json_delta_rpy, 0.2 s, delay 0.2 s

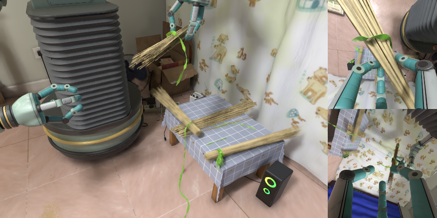R 491 -93 531, -5 100 0, 1 0 100, 42, tips 0 -29 147, 25 15 147, -25 14 147. L 501 273 668, -5 -20 -98, -78 -60 16, 28, tips 0 41 147, 8 -10 147, -8 -10 147. Camera 1063 -102 834, -74 38 -56, 47 88 -2

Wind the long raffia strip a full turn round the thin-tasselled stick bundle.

{"right": {"grip": 0.30}, "left": {"position": {"x": 4.9, "y": 5.5, "z": -3.6}, "rotation": {"roll": -0.5, "pitch": 0.0, "yaw": 8.2}, "grip": 0.09}}
